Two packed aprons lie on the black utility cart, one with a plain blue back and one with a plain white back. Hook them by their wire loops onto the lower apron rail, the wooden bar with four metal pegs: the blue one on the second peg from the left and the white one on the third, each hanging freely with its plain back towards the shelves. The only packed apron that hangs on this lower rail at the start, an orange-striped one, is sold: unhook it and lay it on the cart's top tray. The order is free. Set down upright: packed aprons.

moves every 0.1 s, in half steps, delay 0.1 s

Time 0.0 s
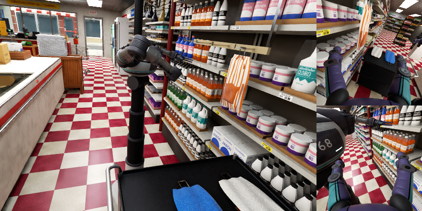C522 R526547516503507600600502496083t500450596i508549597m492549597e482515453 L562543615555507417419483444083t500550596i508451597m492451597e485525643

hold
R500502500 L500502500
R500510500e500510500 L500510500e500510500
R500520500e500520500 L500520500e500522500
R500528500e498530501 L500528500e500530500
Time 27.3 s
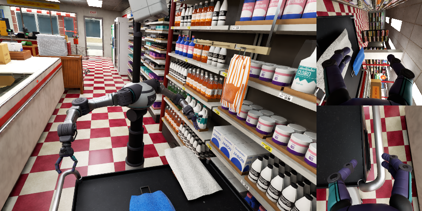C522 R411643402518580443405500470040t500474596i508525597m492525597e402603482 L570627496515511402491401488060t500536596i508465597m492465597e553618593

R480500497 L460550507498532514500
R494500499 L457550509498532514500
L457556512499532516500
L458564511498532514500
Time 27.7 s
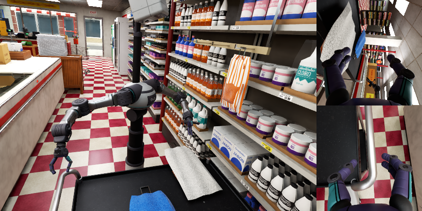C522 R409643401518580443405500470040t500474596i508525597m492525597e402603481 L562637498493510401499400490060t500536596i508465597m492465597e555615592

L468574506498524511500
L477580502500516507500
L486580498501508504500
L495576496
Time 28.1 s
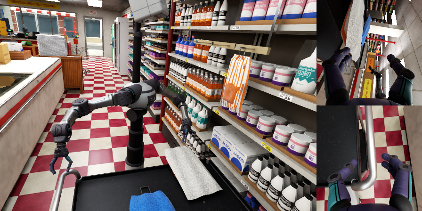C522 R409643401518580443405500470040t500474596i508525597m492525597e402603481 L556656499479508403504401491060t500536596i508465597m492465597e552621586

L499560496
L500538497
L500518500500500500500
hold
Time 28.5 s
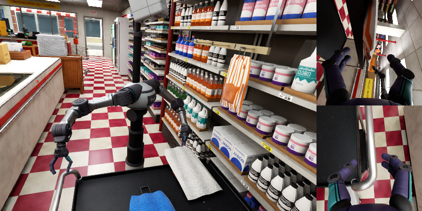C522 R409643401518580443405500470040t500474596i508525597m492525597e402603481 L556663498479508403504400491060t500536596i508465597m492465597e549626581

L500500500
hold
L500500497t500498500i500502500m500502500
L497500482t500496500i500503500m500503500
L491502464t500488500i500509500m500509500
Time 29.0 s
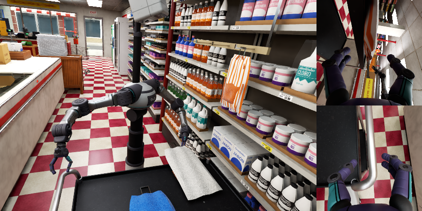C522 R410643401518580443405500470040t500474596i508525597m492525597e402603481 L556663497479508403504401491059t500535596i508465597m492465597e549627580

L490504455t500499500i500502500m500502500
L490504453t500502500i500499500m500499500
L489502451
L490502453t500503500
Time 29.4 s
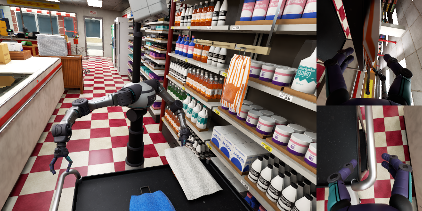C522 R410643401518580443405500470040t500474596i508525597m492525597e402603481 L554664488479508403504401491052t500532596i508468597m492468597e545628570

L492504462
L493502470
hold
L499500496
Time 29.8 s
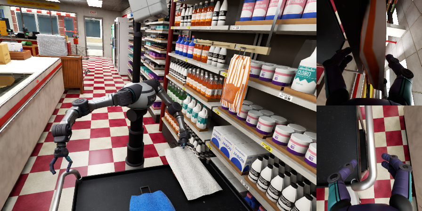C522 R409643401518580443405500470040t500474596i508525597m492525597e402603481 L552664480479508403504400491055t500534596i508467597m492467597e542628562

hold
Lt500495500i500504500m500504500
Lt500494500i500505500m500505500
Li500505500m500505500
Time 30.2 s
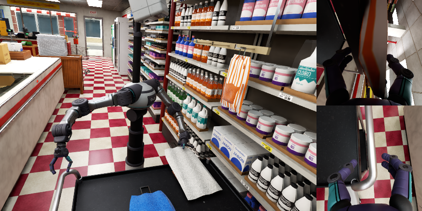C522 R409643401518580443405500470040t500474596i508525597m492525597e402603481 L552665480479508403504401491052t500532596i508468597m492468597e542628562

Li500505500m500505500
Li500505500m500505500
Li500505500m500505500
Lt500497500i500505500m500505500
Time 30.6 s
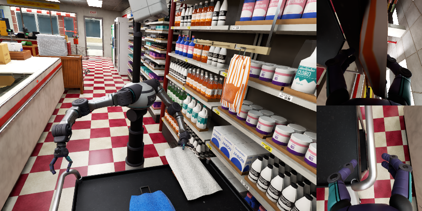C522 R409643401518580443405500470040t500474596i508525597m492525597e402603481 L552665480479508403504401491042t500528596i508475597m492475597e542628562

Lt500495500i500505500m500505500
Li500505500m500505500
Lt500495500i500499500m500499500
Lt500491498i500507499m500507499
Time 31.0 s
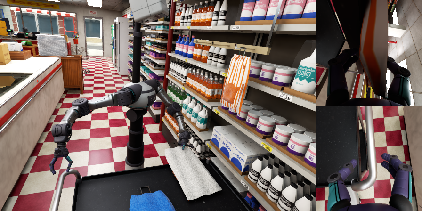C522 R410643401518580443405500470040t500474596i508525597m492525597e402603481 L552665480479508403504401491037t500525596i508477597m492477597e542628562

Lt500475491i500520494m500520494
Lt500464478i500532485m500532485
Lt500462474i500534483m500534483
Lt500462473i500534482m500534482
hold
Lt500463474
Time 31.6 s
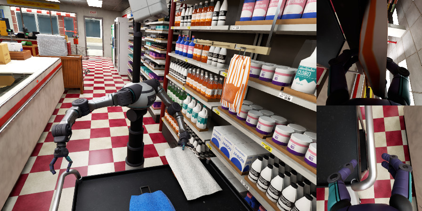C522 R409643401518580443405500470040t500474596i508525597m492525597e402603481 L552665480479508403504401491032t500522595i508478596m492478596e542628562

hold
hold
L499480506
L499460508
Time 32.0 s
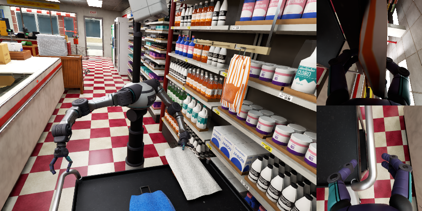C522 R409643401518580443405500470040t500474596i508525597m492525597e402603481 L552663480479509403504401490032t500522595i508478596m492478596e543628564

L497444510
L495436511
L495432511
L495436511
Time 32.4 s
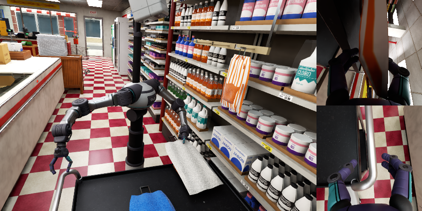C522 R410643401518580443405500470040t500474596i508525597m492525597e402603481 L552651482479510403504401489032t500522595i508478596m492478596e551621573

L496450508
L498468504
L500484503
hold
